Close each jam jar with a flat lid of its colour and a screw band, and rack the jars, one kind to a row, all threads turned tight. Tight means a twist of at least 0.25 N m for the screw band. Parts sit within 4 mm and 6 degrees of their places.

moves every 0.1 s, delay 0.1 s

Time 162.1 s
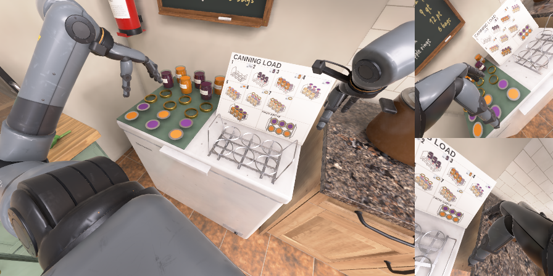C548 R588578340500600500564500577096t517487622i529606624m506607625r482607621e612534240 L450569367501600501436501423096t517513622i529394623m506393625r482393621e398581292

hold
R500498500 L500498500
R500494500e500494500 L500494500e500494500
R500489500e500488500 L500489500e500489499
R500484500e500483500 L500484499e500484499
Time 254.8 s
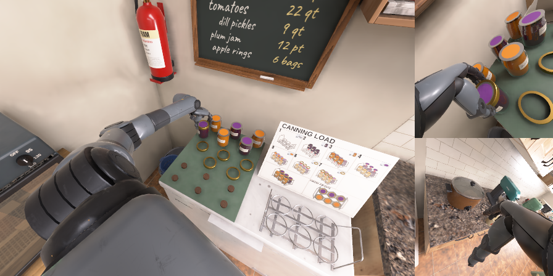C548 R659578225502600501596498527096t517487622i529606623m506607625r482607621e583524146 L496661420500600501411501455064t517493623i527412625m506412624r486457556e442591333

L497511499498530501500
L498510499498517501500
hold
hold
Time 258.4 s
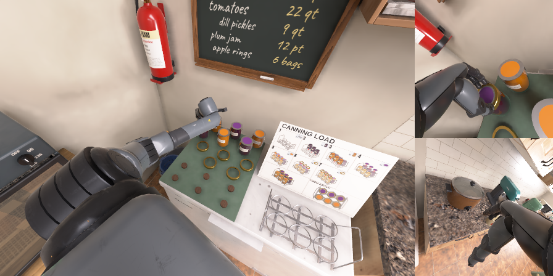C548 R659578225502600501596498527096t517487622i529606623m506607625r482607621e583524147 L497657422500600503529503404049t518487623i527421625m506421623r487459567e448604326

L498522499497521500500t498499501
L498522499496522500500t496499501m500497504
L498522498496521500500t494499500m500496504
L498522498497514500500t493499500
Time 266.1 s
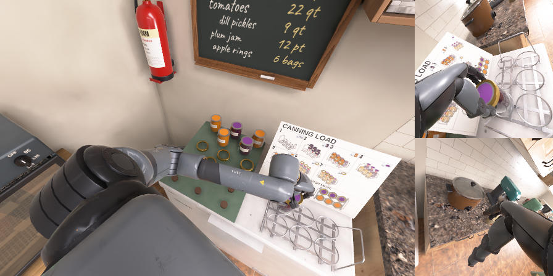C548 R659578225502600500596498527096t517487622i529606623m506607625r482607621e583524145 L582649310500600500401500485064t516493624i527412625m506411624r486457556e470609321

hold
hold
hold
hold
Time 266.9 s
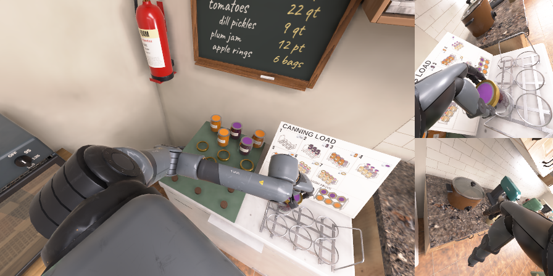C548 R659578225502600500596498527096t517487622i529606623m506607625r482607621e583524145 L582648310500600500401500485064t516493624i527412625m506411624r486457556e469609321

L500504500
L500509501
L499513501
L499513501
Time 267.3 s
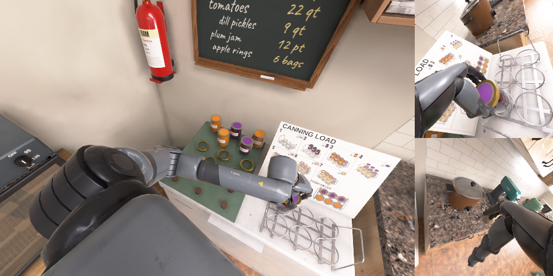C548 R659578225502600500596498527096t517487622i529606623m506607625r482607621e582524145 L582652310500600500401500485064t516493624i527412625m506411624r486457556e469610320

L499514500
L500514500
L499513500
L499510499
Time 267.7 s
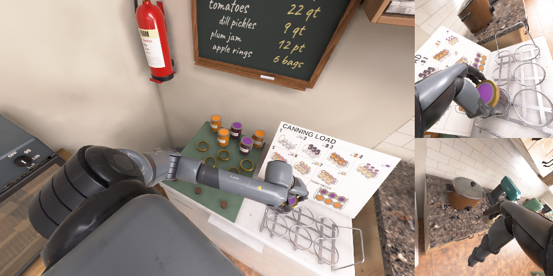C548 R659578225502600500596498527096t517487622i529606623m506607625r482607621e583524145 L582659311500600500401500484064t516493624i527412625m506411624r486457556e469611318

L500507499
L500505500
L500502500
hold
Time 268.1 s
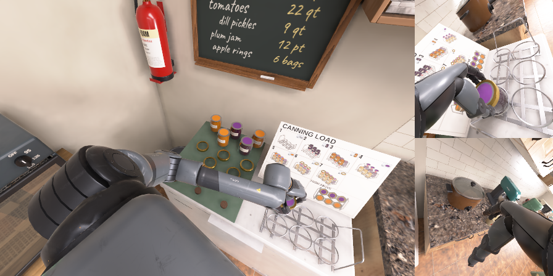C548 R659578225502600500596498527096t517487622i529606623m506607625r482607621e583524145 L582661310500600500401500484064t516493624i527412625m506411624r486457556e469612318

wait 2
L499502500t502482499i499509500m500509500
Lt500499500i500500501m500501500
L499501500t500501500i500499500m500499500
Lt500501500i500499500m500499500
Lt500502500i500498500m500499500
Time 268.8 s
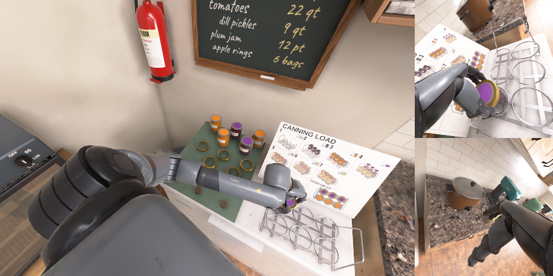C548 R659578225502600500596498527096t517487622i529606623m506607625r482607621e583524145 L582661310500600500401500484068t516495624i528410625m506409625r486457556e469612318

Lt500502500i500498500m500498500
Lt501507500i501494500m500494500r500501504
Lt501505500i500497500r500503506
Lt501503500i500499500m500498500r500503507
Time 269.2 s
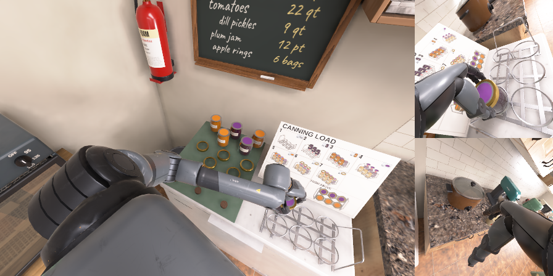C548 R659578225502600500596498527096t517487622i529606623m506607625r482607621e583524145 L582662310500600500401500484077t516499624i528406625m506405625r487458558e469612318

Li500502500m500502500r500501506
L500499500t500499500m500503500r500500505
L500492500
L500483501
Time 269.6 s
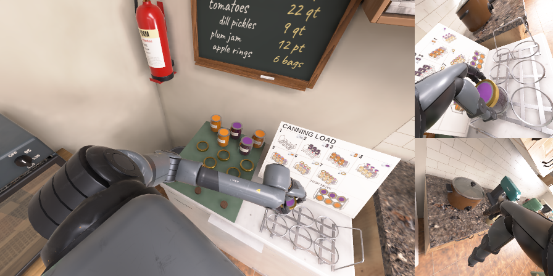C548 R659578225502600500596498527096t517487622i529606623m506607625r482607621e583524145 L582661310500600500401500484077t517500624i528407625m506406625r487460566e468612318

L500472501m500501500
L499463501500499500500
L492459507500494500500
L484463516500488501500t500503500i500497500m500497500
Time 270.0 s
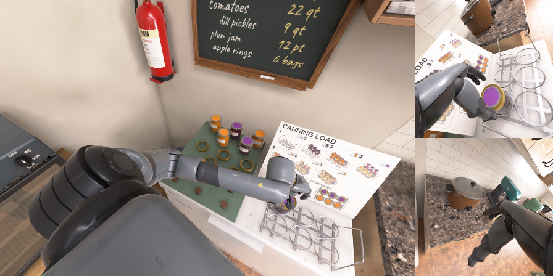C548 R659578225502600500596498527096t517487622i529606623m506607625r482607621e583524145 L582648311501600500402501483076t517500624i528407625m506407625r487460566e468609321

L473487524499481501500t500504500m500496500e478500501
L465513531500475500500i500497500
L461527534500473500500
L461530534500473501500
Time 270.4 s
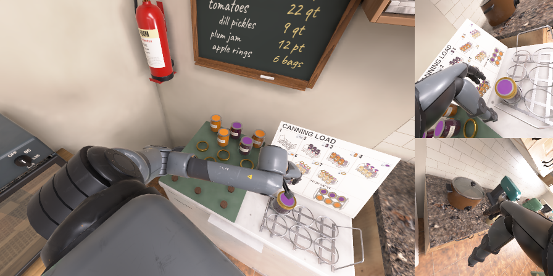C548 R659578225502600500596498527096t517487622i529606623m506607625r482607621e583524145 L569645322501600500411500454084t517504624i528403625m506403625r487460566e456611318

L462531533500473501500
L463531532501473500500
L463532533501473501500e480505484
L463530533501474501500e485504486
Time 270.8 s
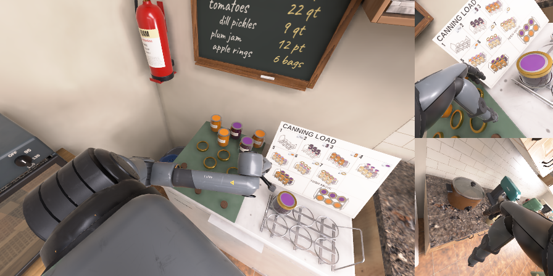C548 R659578225502600500596498527096t517487622i529606623m506607625r482607621e583524145 L553658337500600499437500422084t517504624i528403625m506403625r487460566e445614310

L466527530501476500500e489504486
L470524526500478500500e493505488
L478518519500484501500
L487511511501490501500
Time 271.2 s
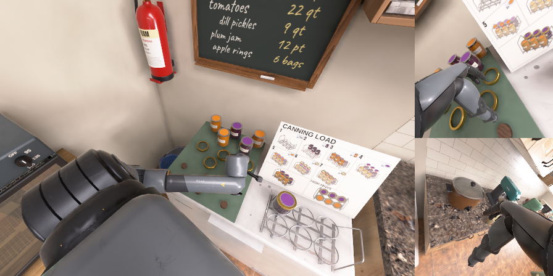C548 R659578225502600500596498527096t517487622i529606623m506607625r482607621e583524145 L539669349500600499468499405084t517504624i528403625m506403625r487460566e442616305

L494505505
hold
L500500500500500500500
L500500500
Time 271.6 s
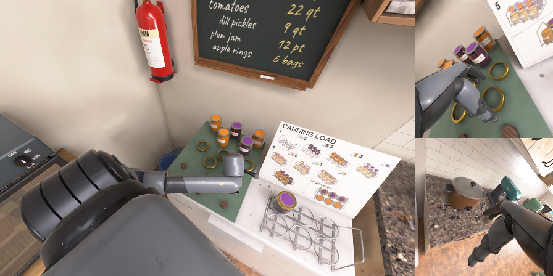C548 R659577225502600500596498527096t517487622i529606623m506607625r482607621e583524145 L536671351500600500474500404084t517504624i528403625m506403625r487460566e442616305

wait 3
L501501500
hold
L500500500
hold
hold
L499505500
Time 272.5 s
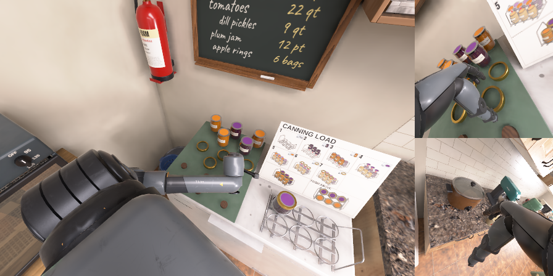C548 R659578225502600500596498527096t517487622i529606623m506607625r482607621e583524145 L536672351500600500474500404084t517504624i528403625m506403625r487460566e442616305

L499510500
L499515500
L499518500
L499516500
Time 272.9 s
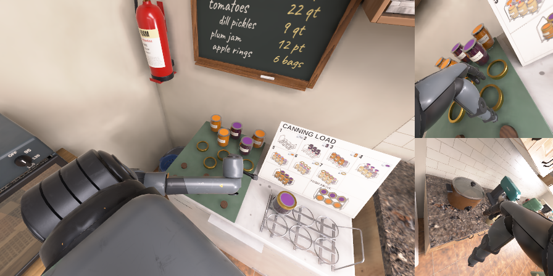C548 R659578225502600500596498527096t517487622i529606623m506607625r482607621e583524145 L536677351500600500474500404084t517504624i528403625m506403625r487460566e442617304

L499511500
L500506500
hold
hold
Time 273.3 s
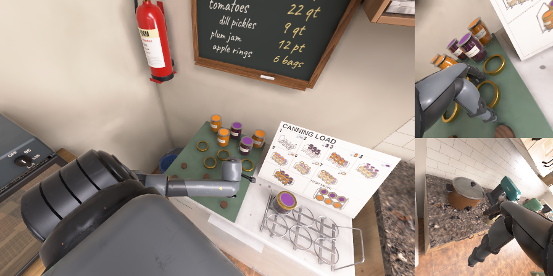C548 R659578225502600500596498527096t517487622i529606623m506607625r482607621e583524145 L536681351500600500474500404084t517504624i528403625m506403625r487460566e443618303

hold
Lt500495500i500504500m500505500
hold
Lt500495500i500504500m500505500
Lt500495500i500503500m500505500
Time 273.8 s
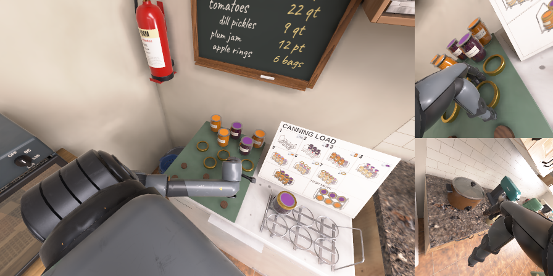C548 R659578225502600500596498527096t517487622i529606623m506607625r482607621e583524145 L536681351500600500474500404075t517499624i528407625m506408625r487460566e443618303

Lt500495500i500504500m500505500
Lt500495500m500505500
Lt500501500i500504500m500500499
Lt500501500
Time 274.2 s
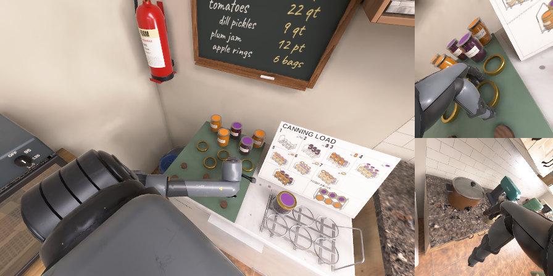C548 R659578225502600500596498527096t517487622i529606623m506607625r482607621e583524145 L536681351500600500474500404069t517496624i527411625m506411625r487460566e443618303

Li500499500
Lt500493500i500501500m500503500
Lt500487500i500503500m500506500r500500497
Lt501483500i500507500m500508500
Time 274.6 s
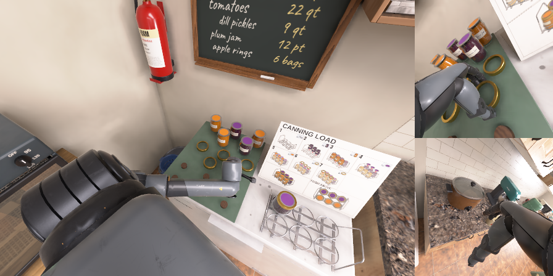C548 R659578225502600500596498527096t517487622i529606623m506607625r482607621e583524145 L536681352500600500474500404067t517495624i527411625m506411624r487460566e443618303

L500498500t501485500r500500497
L500493501t501485500i499508500m500509500r500500497
L500486503500499500500r500500497
L503478510500495500500m500509499r500500497e504497508
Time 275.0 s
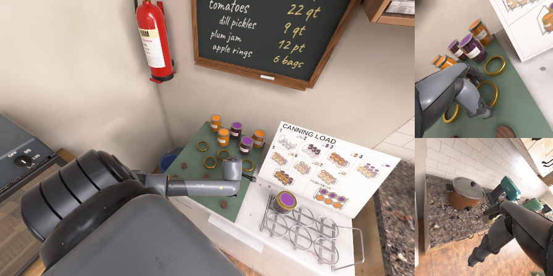C548 R659578225502600500596498527096t517487622i529606623m506607625r482607621e583524145 L536678352500600500474500403066t517494624i527412625m506412625r487460562e443617303

L506472519500492500500r500500497
L509467526500489500500
L510465529500488501500r500499498
L509463531500487501500
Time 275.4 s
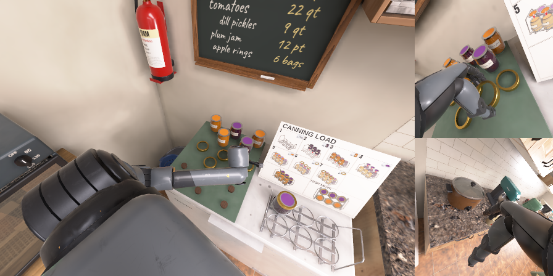C548 R659578225502600500596498527096t517487622i529606623m506607625r482607621e583524145 L539664362500600500489500401066t517494624i527412625m506412624r487460559e450617309

L509462532501487500500
L510463531501487500500r500499499e527491519
L510464531500487500500
L509471532500487500500
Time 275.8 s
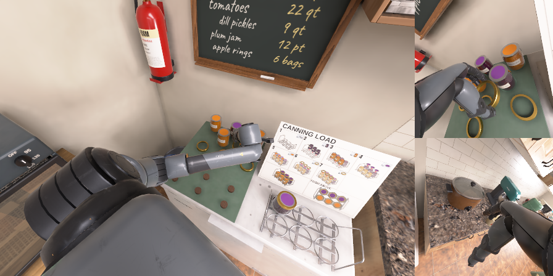C548 R659577225502600500596498527096t517487622i529606623m506607625r482607621e583524145 L543648376500600500509500400066t517494624i527412625m506412624r487458557e462613316

L509480530500488501500r500499499
L506495520501492501500
L502508509501496500500
L500509502
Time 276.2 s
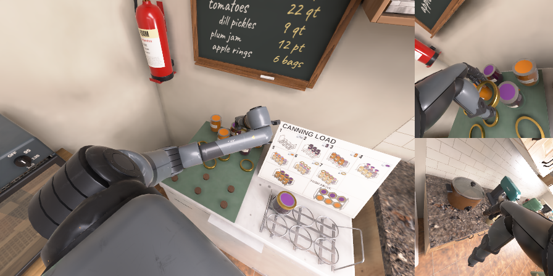C548 R659578225502600500596498527096t517487622i529606623m506607625r482607621e582524145 L545645385500600500522500402066t517494624i527412625m506412624r486457557e470610320

hold
hold
hold
L506504502
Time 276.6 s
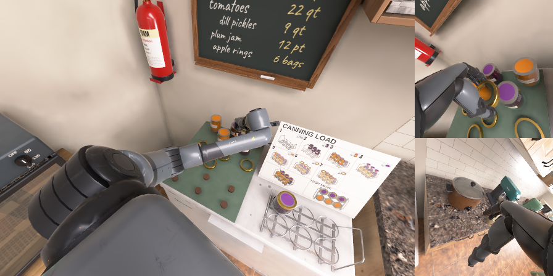C548 R659577225502600500596498527096t517487622i529606623m506607625r482607621e583524145 L546646385500600500522500402066t517494624i527412625m506412624r486457557e471610320

L512508503
L519513505
L522517506
L517517504
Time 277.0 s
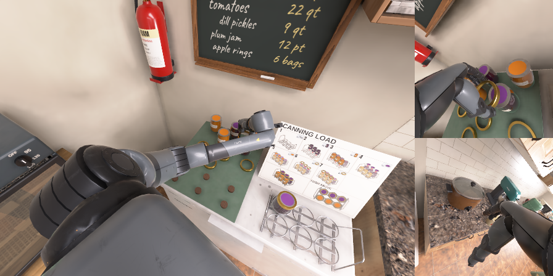C548 R659577225502600500596498527096t517487622i529606623m506607625r482607621e583524145 L553651387500600500522500402066t517494624i527412625m506412624r486457557e478609320

L509517502
L503515501
L500511500
L499506500
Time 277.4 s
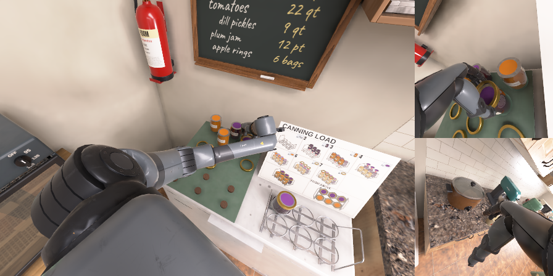C548 R659578225502600500596498527096t517487622i529606623m506607625r482607621e583524145 L555657388500600500522500402066t517494624i527412625m506412624r486457557e481609319

hold
hold
L500500500
L500501500t502480499i500508500m500510499
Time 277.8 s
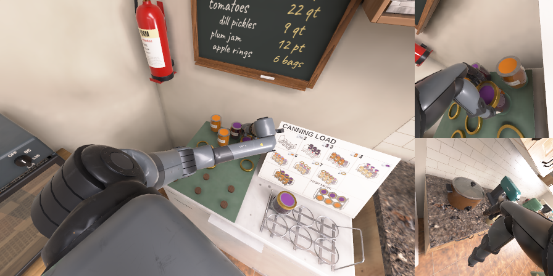C548 R659578225502600500596498527096t517487622i529606623m506607625r482607621e583524145 L555658388500600500522500402066t517495624i527412625m506412624r486457557e481609319

L500504500t502469496i499514499m500515497r500500501
L500507500500502500500t503465495i499516499m500517497
L500508500500512500500t503465494i499516499m500518497r500499500
L500509500500522500500r500500499e476501505
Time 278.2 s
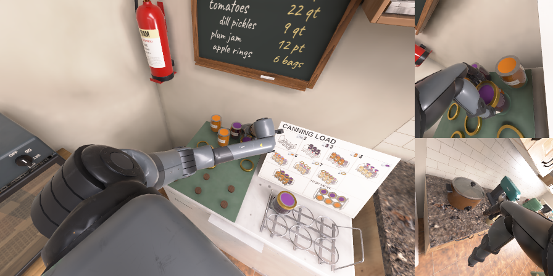C548 R659578225502600501596498527096t517487622i529606623m506607625r482607621e583524146 L556659389500600501515501401064t516494624i527413625m506412624r486457557e479609320

L499509500499531501500i499516499
L499509500499536501500
L499509500499538500500
L498509500498538500500
